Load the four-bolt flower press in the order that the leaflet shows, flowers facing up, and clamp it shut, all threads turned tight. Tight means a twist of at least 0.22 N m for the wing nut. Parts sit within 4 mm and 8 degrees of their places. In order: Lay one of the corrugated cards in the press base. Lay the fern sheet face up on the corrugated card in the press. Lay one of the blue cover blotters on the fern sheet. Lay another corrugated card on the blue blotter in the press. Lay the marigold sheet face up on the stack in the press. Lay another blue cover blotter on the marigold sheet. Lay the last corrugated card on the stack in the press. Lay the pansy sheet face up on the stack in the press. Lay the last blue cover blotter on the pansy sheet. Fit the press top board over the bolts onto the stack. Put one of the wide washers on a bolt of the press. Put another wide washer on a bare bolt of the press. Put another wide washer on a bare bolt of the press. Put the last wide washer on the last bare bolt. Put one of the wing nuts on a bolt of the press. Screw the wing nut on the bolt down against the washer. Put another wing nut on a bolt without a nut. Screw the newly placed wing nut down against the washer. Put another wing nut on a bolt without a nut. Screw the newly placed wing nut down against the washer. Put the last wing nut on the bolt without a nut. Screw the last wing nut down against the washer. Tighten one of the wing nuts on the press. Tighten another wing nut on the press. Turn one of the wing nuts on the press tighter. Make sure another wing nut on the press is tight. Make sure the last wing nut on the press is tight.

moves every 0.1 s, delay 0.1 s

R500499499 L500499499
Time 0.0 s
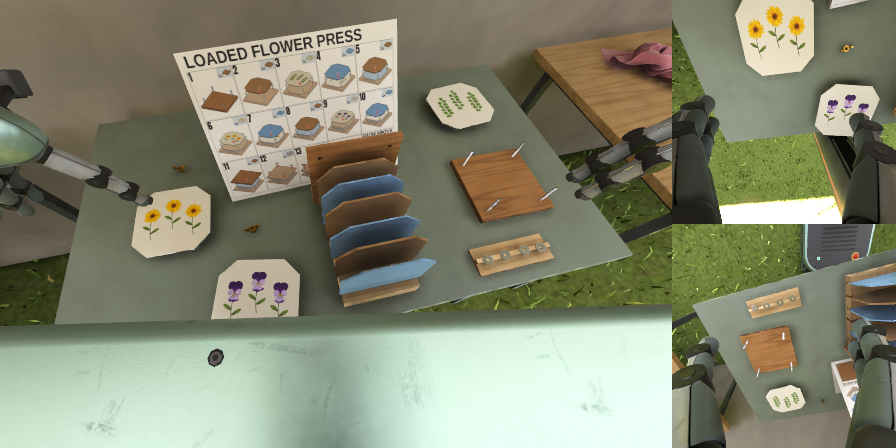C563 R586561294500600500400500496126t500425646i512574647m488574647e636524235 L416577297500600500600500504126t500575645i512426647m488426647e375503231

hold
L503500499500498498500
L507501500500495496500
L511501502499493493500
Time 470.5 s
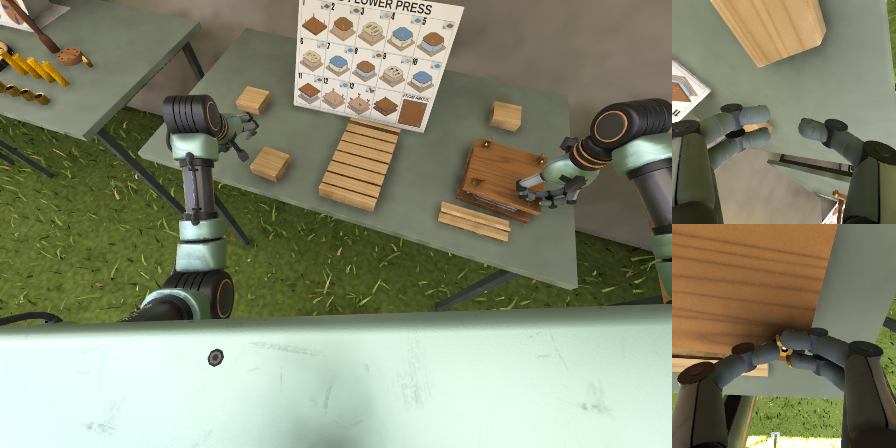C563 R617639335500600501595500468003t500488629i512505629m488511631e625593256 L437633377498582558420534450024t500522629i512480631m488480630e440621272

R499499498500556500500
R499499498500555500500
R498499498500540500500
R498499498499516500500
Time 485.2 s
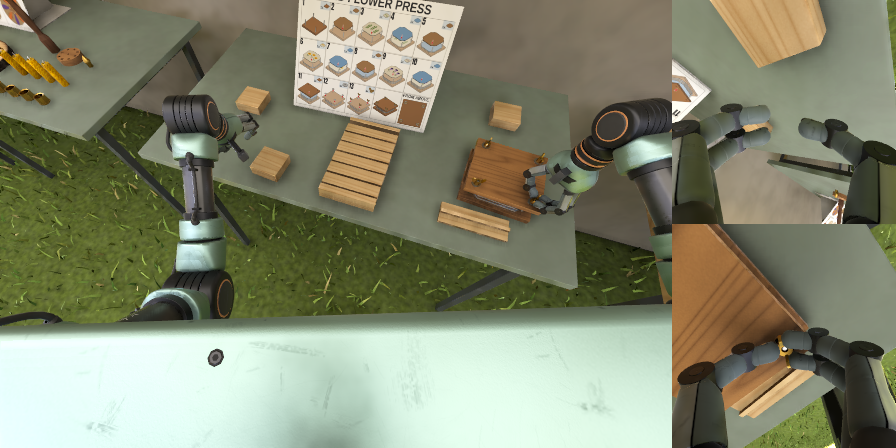C563 R618638335500600500548500412004t500487629i512506630m488511631e625593256 L437633377498582558420534450024t500522629i512480631m488480630e440621272

R500487498500467500500t500496499i500503499m500505500
R500494498500455500500t500493500i500510500m500508500
R499498499500448500500i500510501m500505500
R499499499500447500500t500497501i500508501
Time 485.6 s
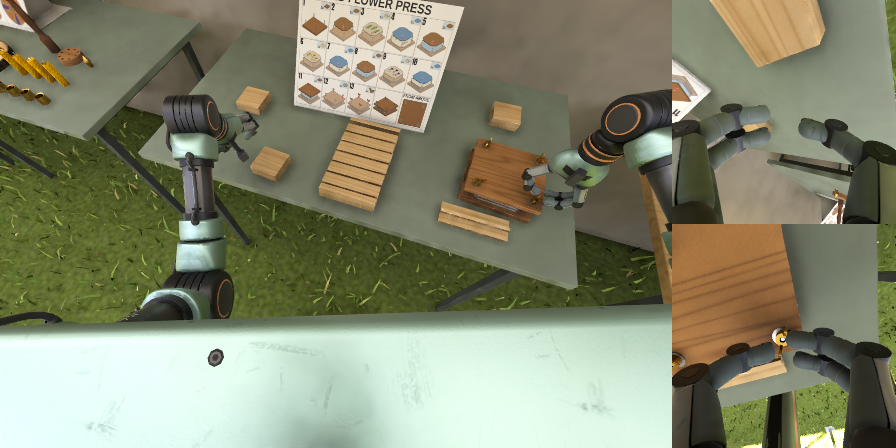C563 R618635334500600500587500450015t500482629i512512629m488517631e627590256 L437633377498582558420534450024t500522629i512480631m488480630e440621273

R499499499500447500500
R500499499500447500500i500502501
R500499499500448500500
R499499499500446500500
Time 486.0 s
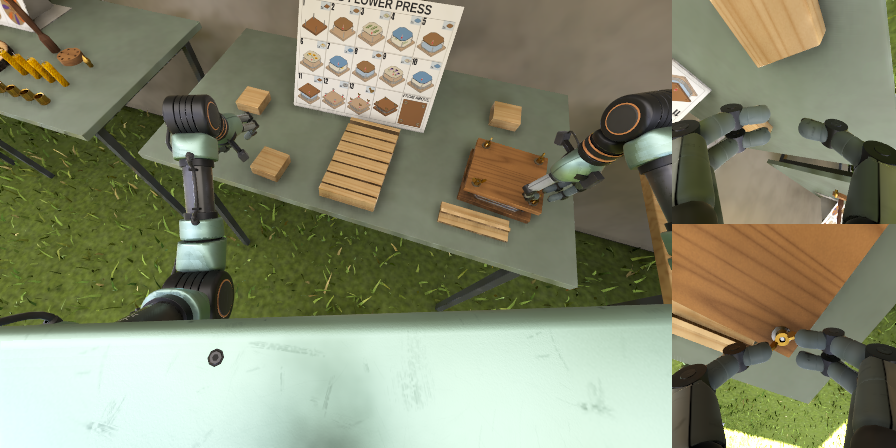C563 R618635335500600500596500527020t500481629i512518630m488518631e627590256 L437633377498582558420534450024t500522629i512480631m488480630e440621273

R499498499500447500500
R499498499500447500500
R499499498500447499500
R499499498500447500500
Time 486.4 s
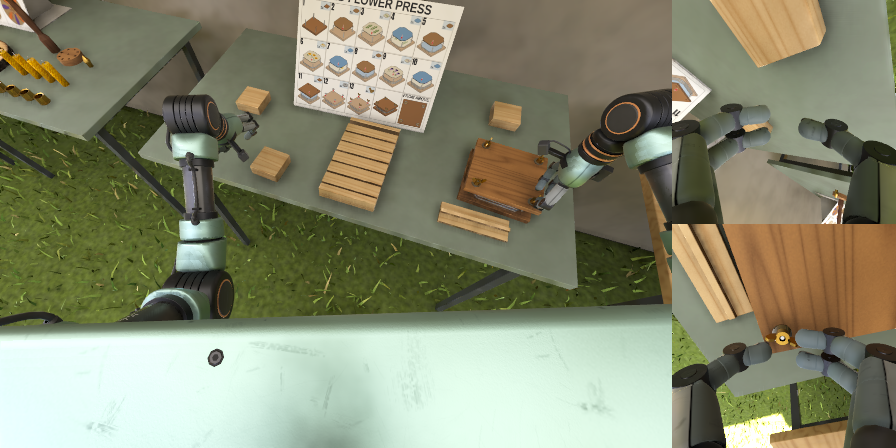C563 R618635335500600500548500588020t500481630i512518631m488518631e626591257 L437633377498582558420534450024t500522629i512480631m488480630e440621273

R499498499500447500500
R500498499500447500500
R499499499500447500500
R499500499500450500500
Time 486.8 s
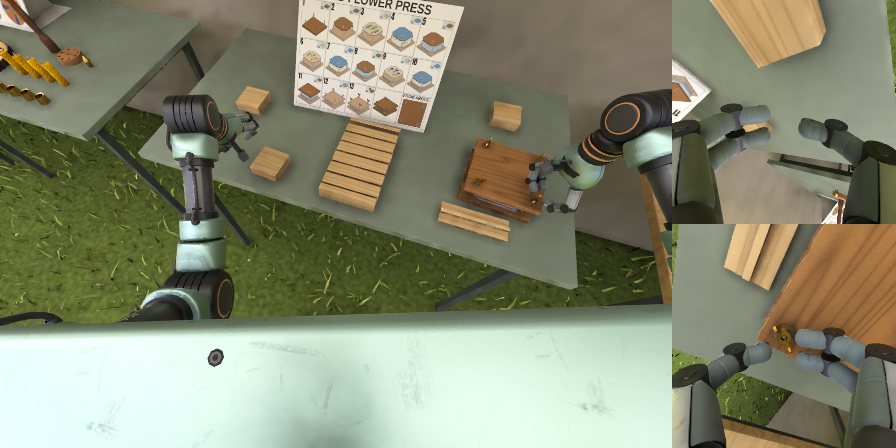C563 R618635335500600500471500596020t500481630i512518631m488518631e626591256 L437633377498582558420534450024t500522629i512480631m488480630e440621273

R499507499500466500500
R499513498500483500500
R500510498
R500503499
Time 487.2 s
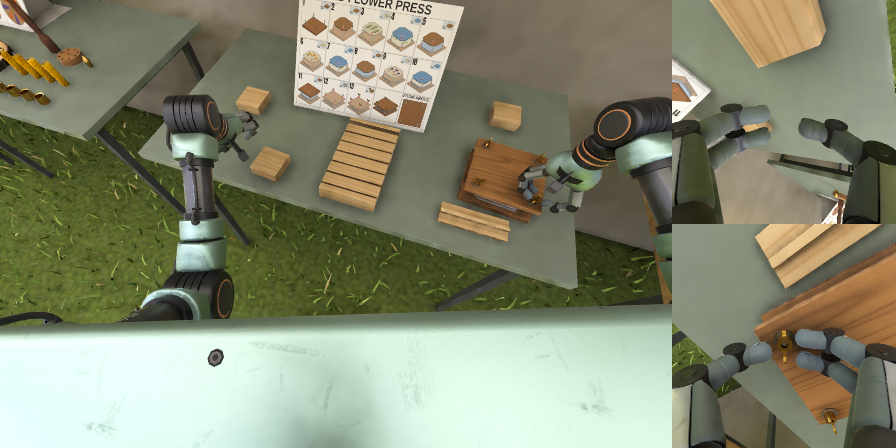C563 R618639334500600500434500575020t500481630i512518631m488518631e625592256 L437633377498582558420534450024t500522629i512480631m488480630e440621273

hold
hold
Rt500505500i500496500m500495500
Ri500495500
R499498499500501500500t500505500i500495500m500495500
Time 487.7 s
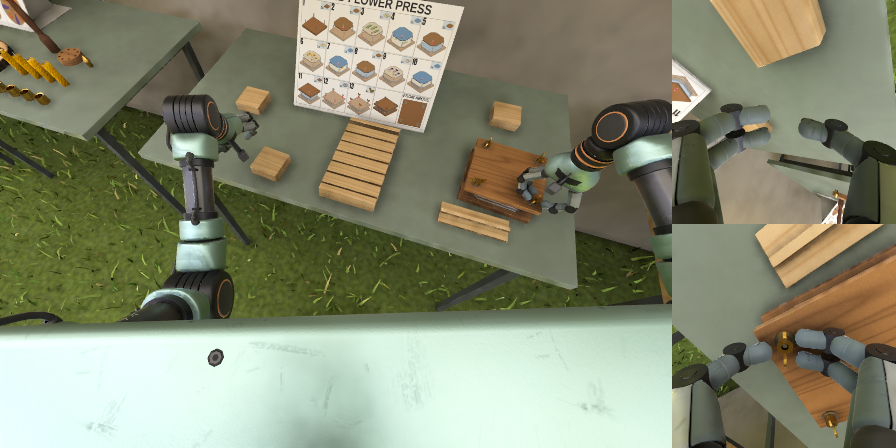C563 R618639335500600500434500575019t500481630i512517631m488518631e625593256 L437633377498582558420534450024t500522629i512480631m488480630e440621273

R499498499500502500500t500503500i500495500m500494500
Rt500503500i500495500m500494500
R499499498501501500500t500503500i500495500m500494500
R499499499501502500500t500498500i500499500m500494500
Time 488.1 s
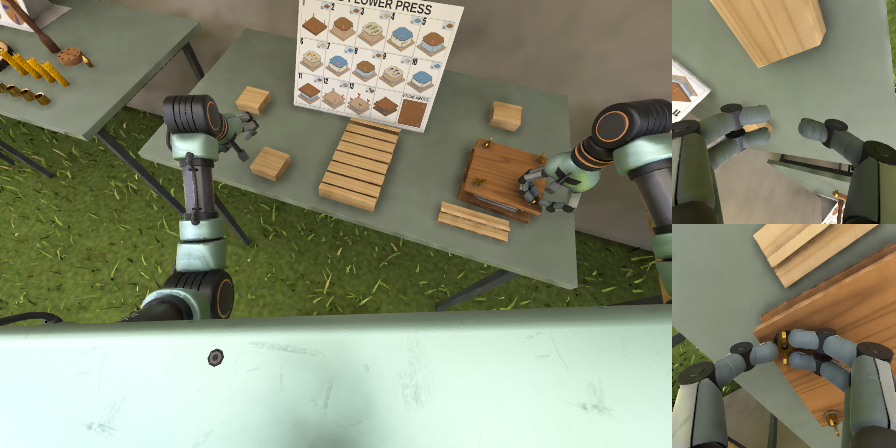C563 R618639335500600500436500576007t500486630i512511631m488511631e625593256 L437633377498582558420534450024t500522629i512480631m488480630e440621273

R499500499500505500500t500502498i500497498m500498498
R500503499500522500500t500508494i500493495m500493495
R500505498500540500500t500512493i500491495m500492494
R500505498500549500500t500513493i500490495m500490494
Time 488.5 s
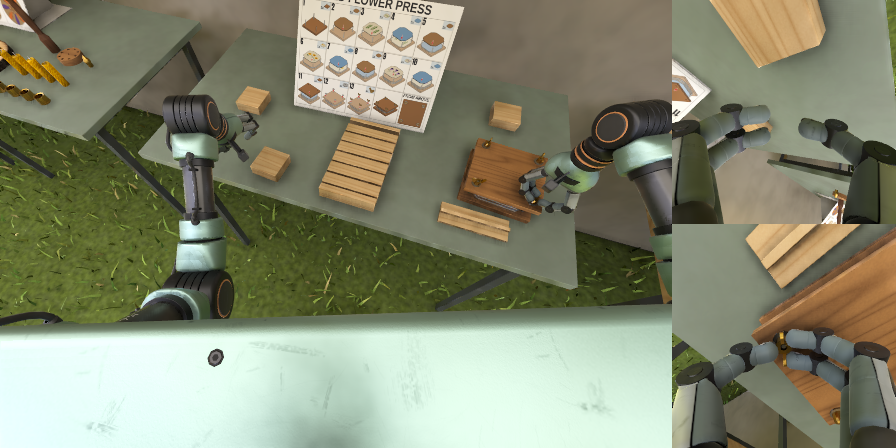C563 R618639335500600501448499585006t500486629i512510630m488508631e625593256 L437633377498582558420534450024t500522629i512480631m488480630e440621273

R500504499500552500500t500513493i500489494m500489494
R500504500500552500500t500514492i500488493m500488493
R500504500500551500500
R500504500500552500500
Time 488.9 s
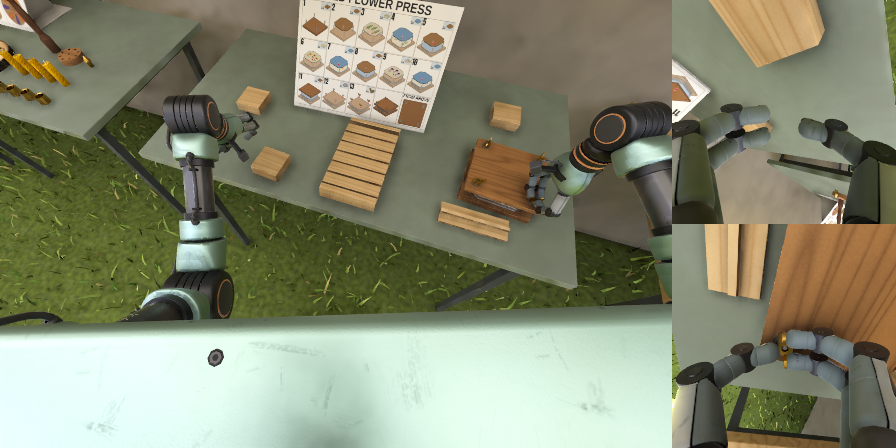C563 R618640335500600500509500600004t500487628i512509630m488508630e625593256 L437633378499582558420534450024t500522629i512480631m488480630e441621273

R501504500500552500500
R501504500500552500500
R501504500500552500500
R501504500500552500500
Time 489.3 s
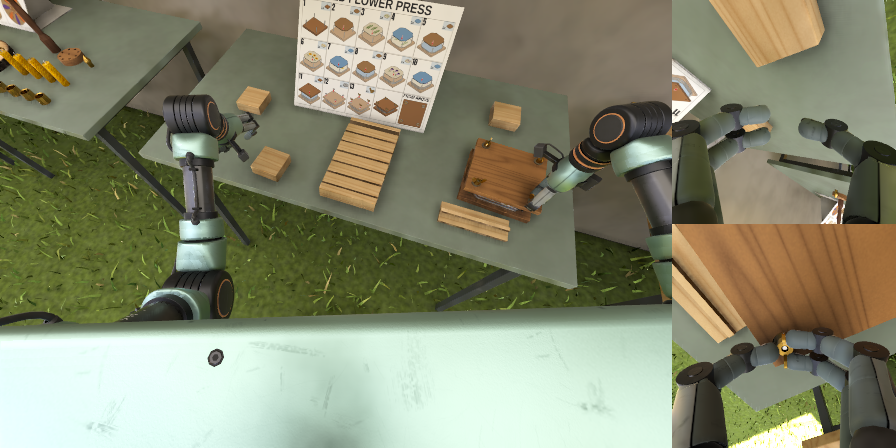C563 R618640335500600500575500567004t500487628i512509630m488508630e625594257 L437633378499582558420534450024t500522629i512480631m488480630e441621273

R501504500500549500500
R501504500500530500500
R501504500500512500500
hold
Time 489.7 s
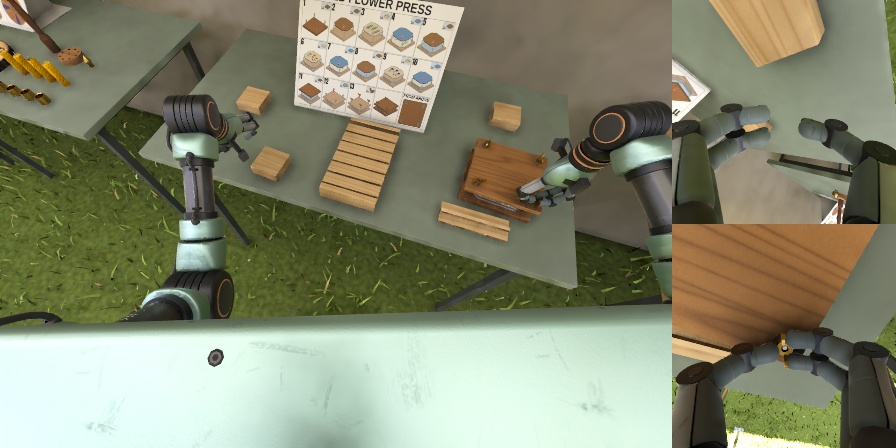C563 R618640335500600500600500503004t500487628i512509630m488508630e625594257 L437633378499582558420534450024t500522629i512480631m488480630e441621273

hold
R501504500500518500500
R501504500500535500500
R501504500500542500500
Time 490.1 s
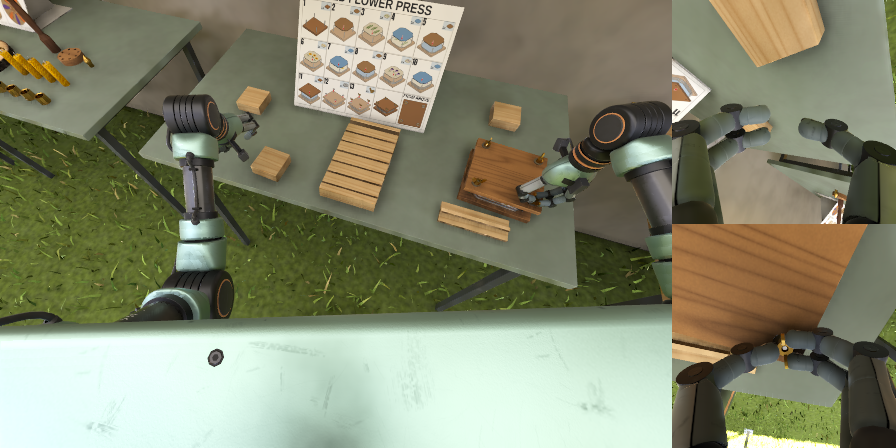C563 R618640335500600500599500490004t500487628i512509630m488509630e625594257 L437633378499582558420534450024t500522629i512480631m488480630e441621273

R501504500500539500500
R500504500500525500500i500492495m500484491
R500504499500511499500i500494497
hold
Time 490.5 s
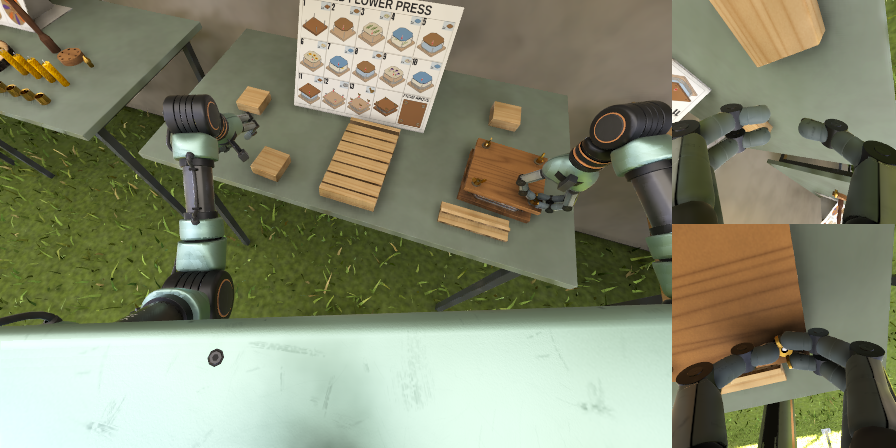C563 R618640335500600500583501445004t500487628i512506628m488511631e625594257 L437633378499582558420534450024t500522629i512480631m488480630e441621273

hold
R500505499500524500500
R501506498500543500500
R501506498500533500500i500495498m500483490
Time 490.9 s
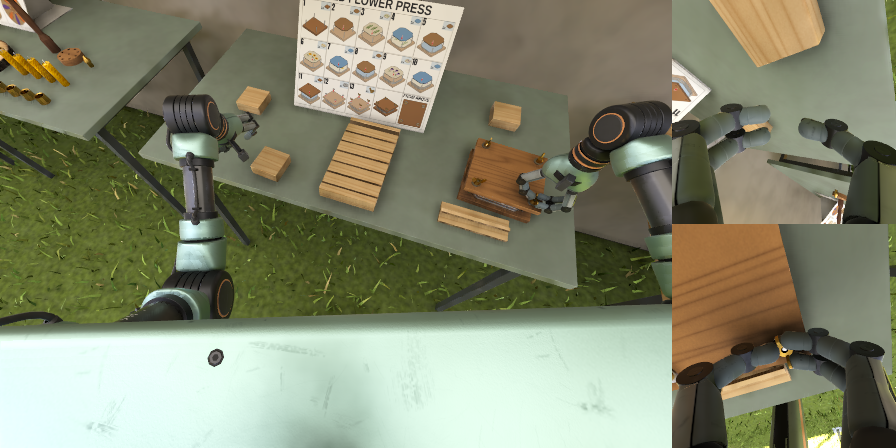C563 R618640335500600501573500432004t500487628i512505628m488511631e625594257 L437633378499582558420534450024t500522629i512480631m488480630e441621273

hold
R500506498499504500500
hold
hold
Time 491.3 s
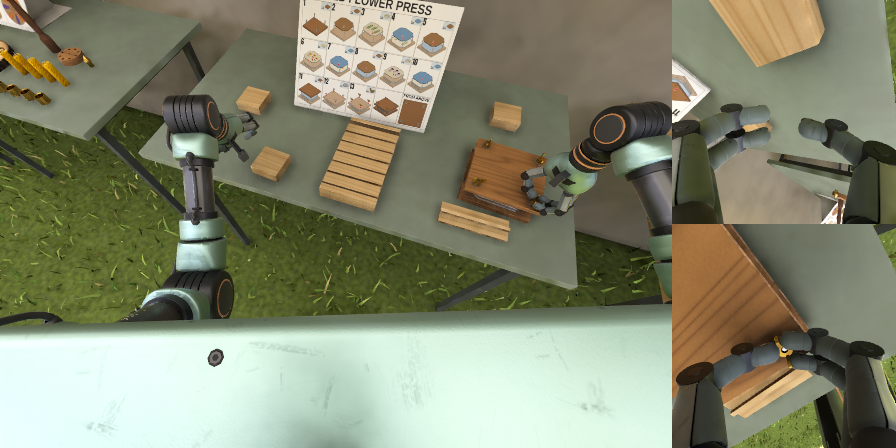C563 R618640335500600501551500414004t500487628i512505628m488511630e625594256 L437633378499582558420534450024t500522629i512480631m488480630e441621273

R500505498500492500500t500511495i500496499m500486493
R500503498500483500500t500504499i500499500m500495498
R500493498499481500500t500499500i500501500m500501500
R500484498499479500500t500498500i500502500m500503501
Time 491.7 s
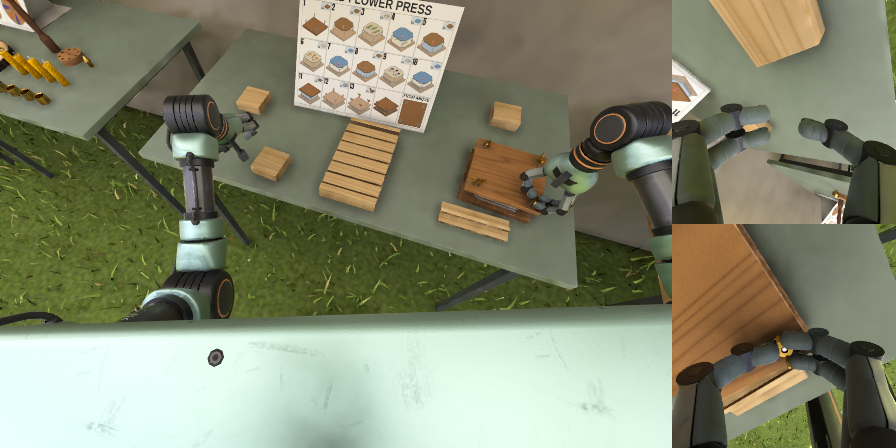C563 R618640335500600501561501421004t500487628i512506628m488511630e625593256 L437633378499582558420534450024t500522629i512480631m488480630e441621273

R499484499500467500500t500496499i500503499m500504500
R499491498500454499500t500494500i500507500m500506500
R499496498500448500500i500509502m500506500
R499498499500447500500t500497501i500509502
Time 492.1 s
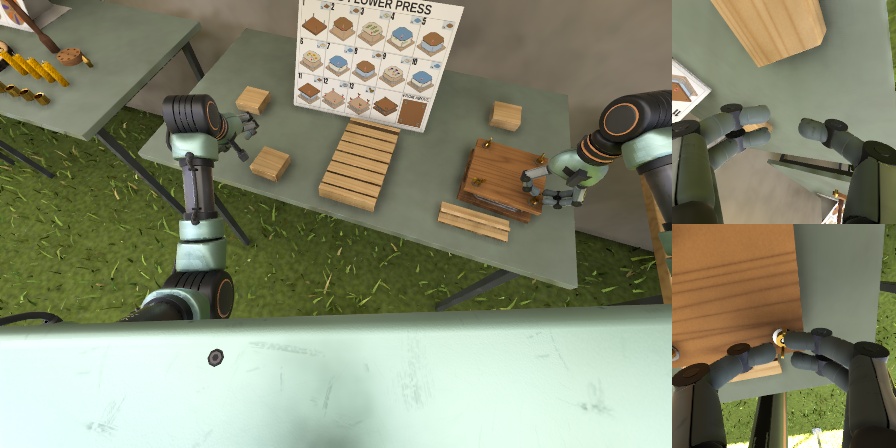C563 R618635334500600500591500459011t500483628i512509628m488514631e626591257 L437633377498582558420534450024t500522629i512480631m488480630e440621273

R500499499500447500500
R499500499500447500500
R499499499500446500500
R499499499500446500500
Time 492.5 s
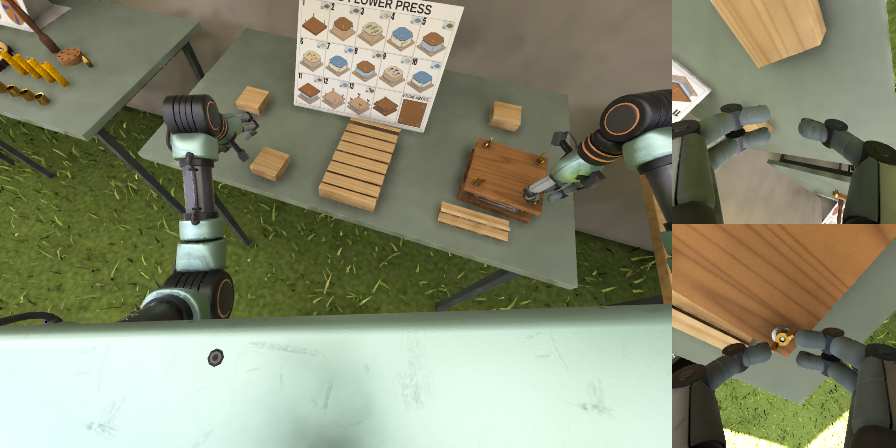C563 R618635334500600500597500526020t500480629i512517630m488518631e626591256 L437633377498582558420534450024t500522629i512480631m488480630e440621273

R499498499500447500500
R499499499500447500500
R500499499500447500500
R500499498500446500500
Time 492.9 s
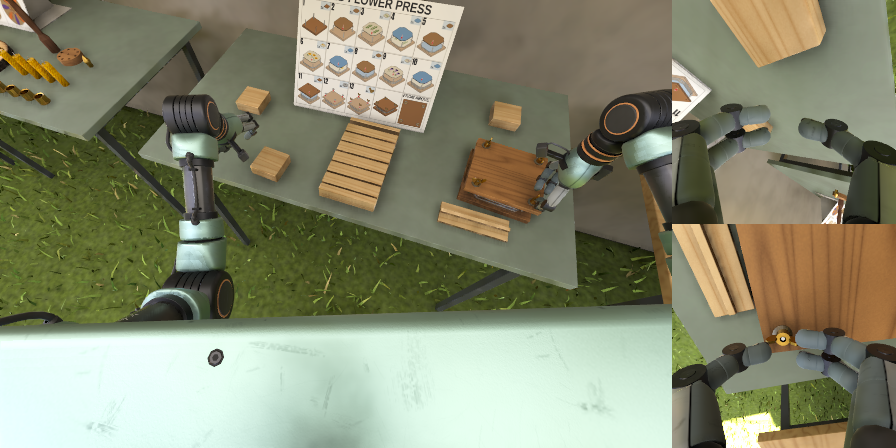C563 R618635335500600500540500592021t500480629i512518630m488519631e626591257 L437633377498582558420534450024t500522629i512480631m488480630e440621273

R499498498500446500500
R499499499500447500500
R499499499500446500500
R499500499500449500500
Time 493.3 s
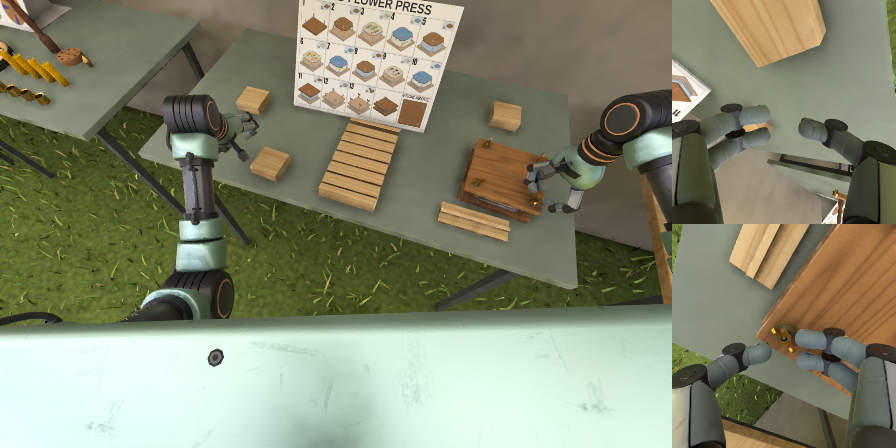C563 R618635334500600500472500596021t500480629i512518630m488519631e626591256 L437633377498582558420534450024t500522629i512480631m488480630e440621273

R499507499500466500500
R499513499500484500500
R499510498500494499500
hold
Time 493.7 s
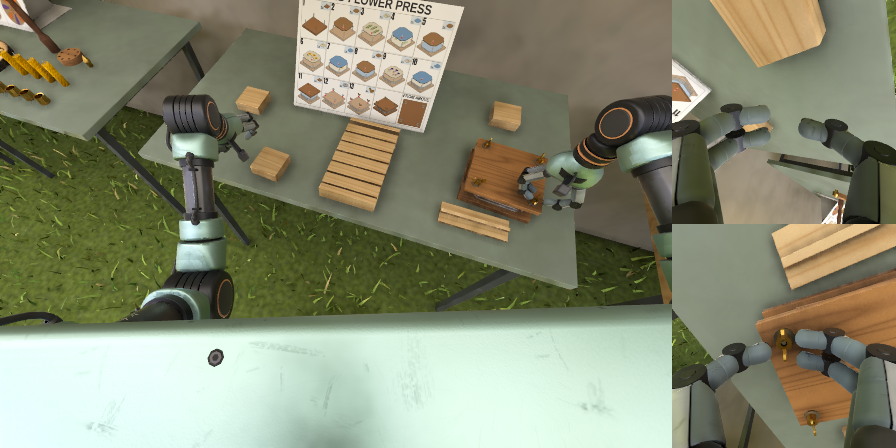C563 R618638335500600500421500561021t500480629i512518630m488519631e625593256 L437633377498582558420534450024t500522629i512480631m488480630e440621273

R499499499
hold
Rt500505501i500496501m500495500
R500499499500501500500t500506501
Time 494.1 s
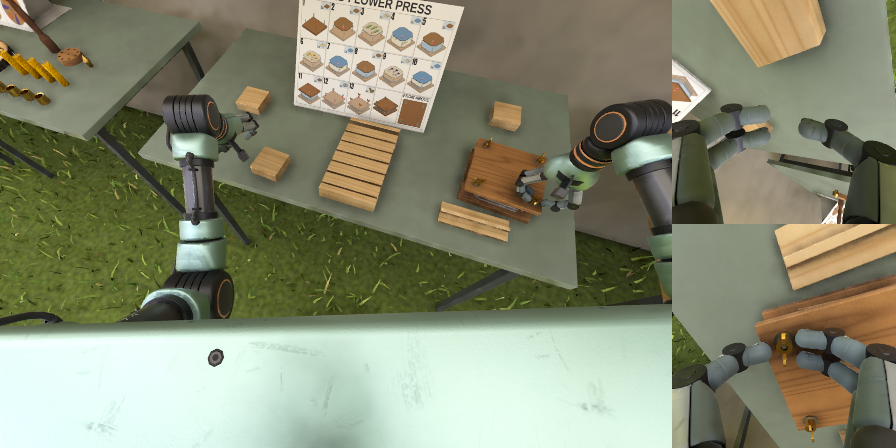C563 R618639335500600500420500560021t500480629i512518630m488519631e625593256 L437633377498582558420534450024t500522629i512480631m488480630e440621273

Rt500505500i500495500m500495499
R499498499501502500500t500504500i500495500m500494500
Rt500503500i500495500m500495500
R499499498500501500500t500498500i500495500m500495500
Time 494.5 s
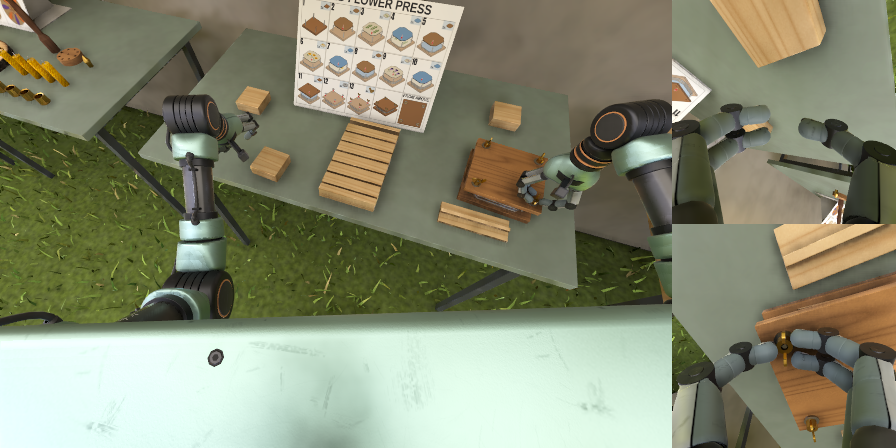C563 R618639335500600500421500561010t500486630i512513631m488513631e625593256 L437633377498582558420534450024t500522629i512480631m488480630e440621273

R499499499500501500500i500495500m500495500
R499499499500502500500i500500499m500495500
R500500499500504500500t500506497i500497498m500497498
R500504498500516500500t500512494i500493495m500493495
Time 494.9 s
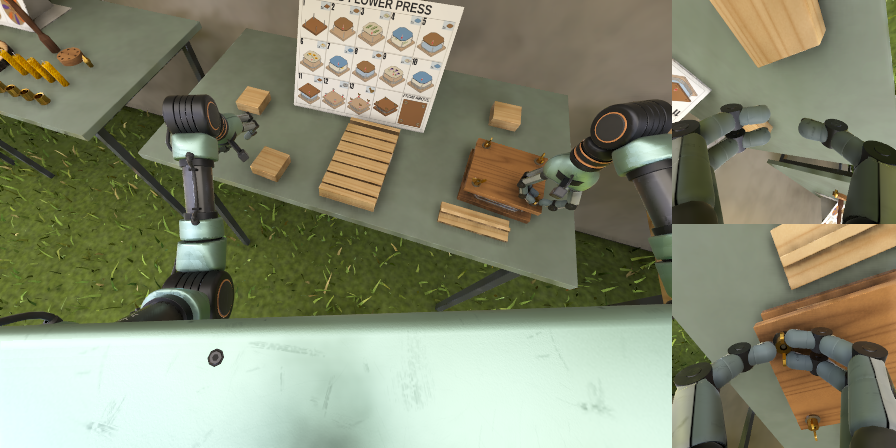C563 R618639335500600500422500563007t500484630i512509631m488508631e625593256 L437633377499582558420534450024t500522629i512480631m488480630e440621273

R500507498500529500500t500514492i500490494m500491493
R500507499500534500500t500514492i500489494m500489493
R500506499500534500500t500515491m500486491
R501505499500521501500i500492496m500484492
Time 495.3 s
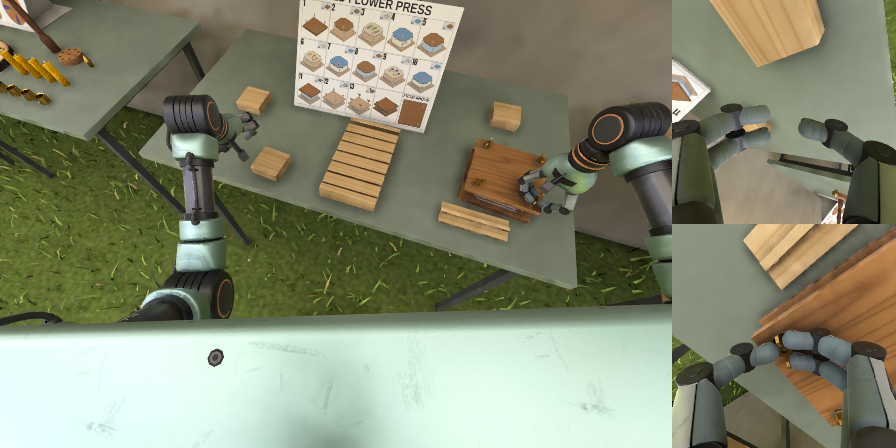C563 R618640335501600501443500582005t500487628i512507629m488510630e625594257 L437633378499582558420534450024t500522629i512480631m488480630e441621273

R501505499500508501500i500494497
hold
hold
R500505499500517501500
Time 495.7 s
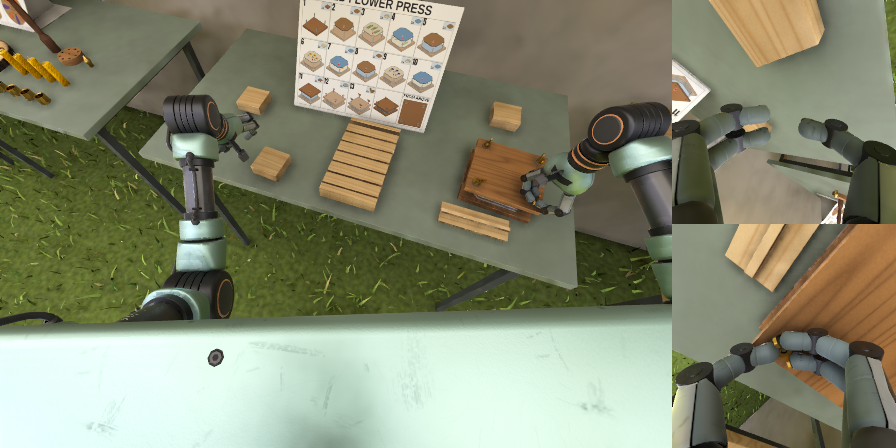C563 R618640335501600501464500593004t500487628i512505628m488511630e625594256 L437633378499582558420534450024t500522629i512480631m488480630e441621273

R500505499500530501500
R500505499500523501500
Ri500498500m500483492
hold
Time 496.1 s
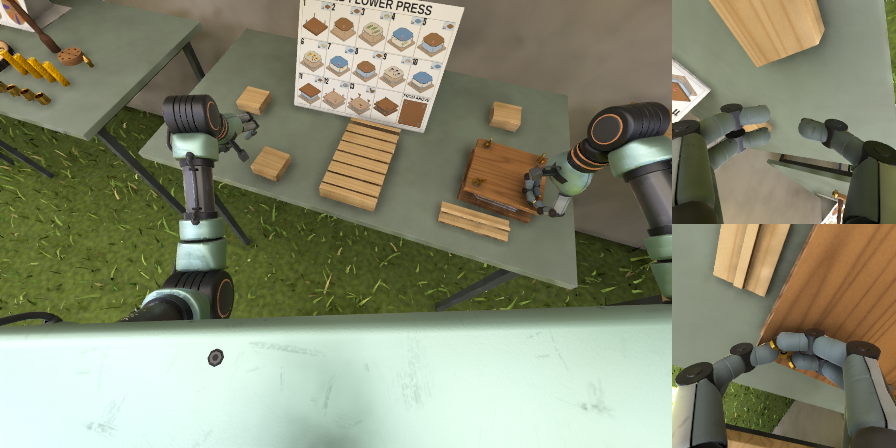C563 R618640335501600500488500599004t500487629i512502627m488514631e625594257 L437633378499582558420534450024t500522629i512480631m488480630e441621273

Ri500500501m500481490
Rt500512493m500485493
Rt500504498m500494498
R501504499t500499500i500501500m500500501
R502503499t500498500i500503500m500501501
R502500499t500496500i500504500m500503500
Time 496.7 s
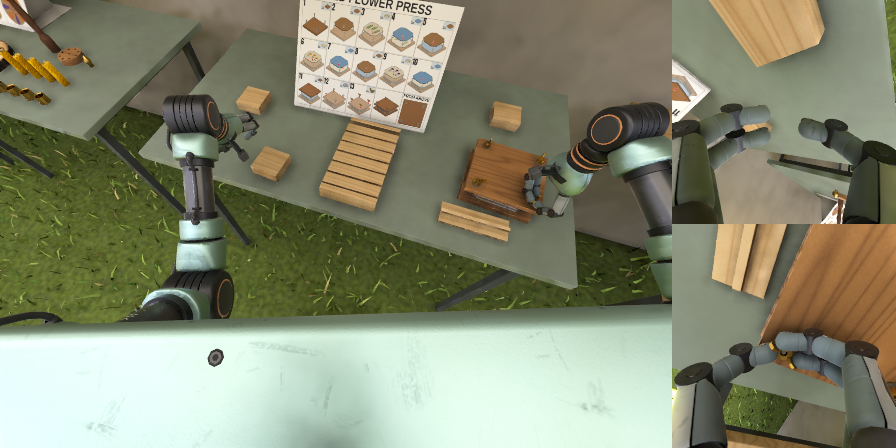C563 R618640335500600500492500600006t500486628i512502626m488516631e625594256 L437633378499582558420534450024t500522629i512480631m488480630e441621273

R501491498500498500500t500496500i500506501m500503499
R500481498500493500500t500494501i500515503m500505499
R499476499500492500500t500497501i500514504m500504499
R499476499500492500500t500499501m500502500
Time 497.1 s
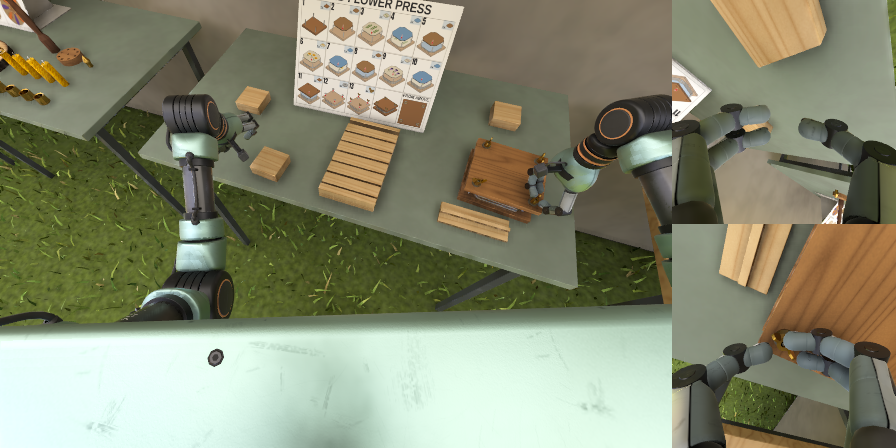C563 R617636334500600500486500599018t500480629i512511628m488520631e626592256 L437633377498582558420534450024t500522629i512480631m488480630e440621273

R499485499500495500500m500498500
R499494499
hold
hold
R508494517500485500500
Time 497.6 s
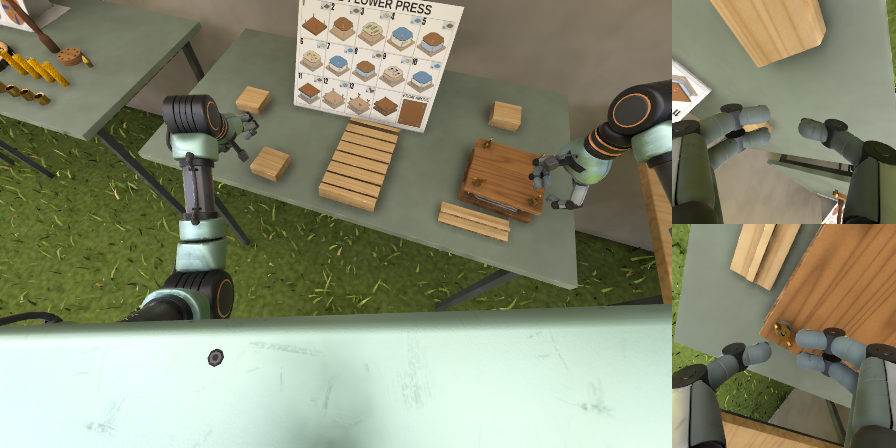C563 R617631334500600500480500598021t500480630i512518630m488519631e628589257 L437633377498582558420534450024t500522629i512480631m488480630e440621273

R516488535500470500500
R517491544500464500500
R517499543500463500500
R516506540500464499500
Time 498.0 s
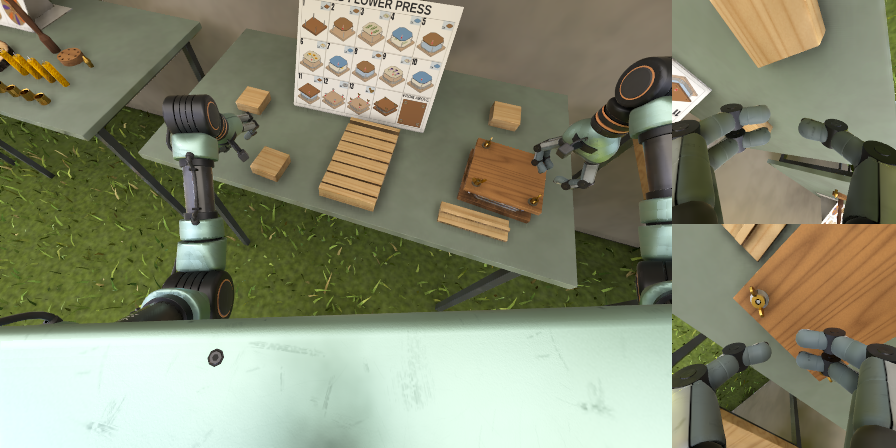C563 R623628347499600500448499585021t500480630i512518630m488519631e618595271 L437633377498582558420534450024t500522629i512480631m488480630e440621273

R517511539501464499500
R514513533501469499500
R508508519501482499500
R502502505
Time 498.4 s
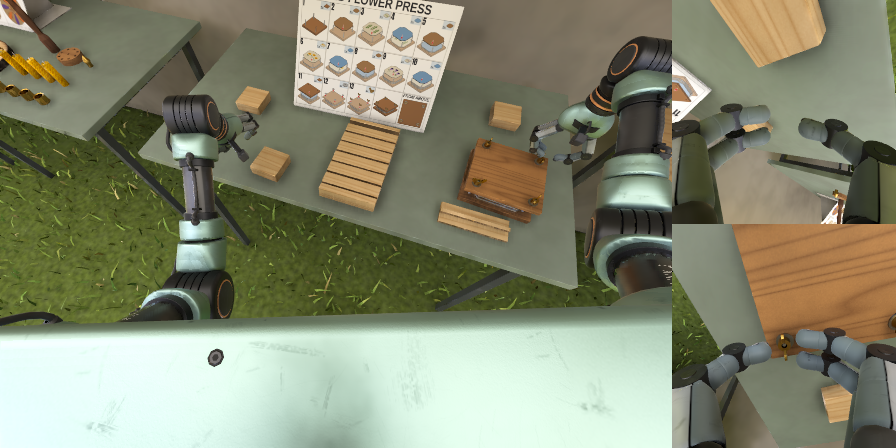C563 R630632363499600500413499549021t500480630i512518630m488519631e607592289 L437633377498582558420534450024t500522629i512480631m488480630e440621272

hold
R499498498500500499500
hold
hold
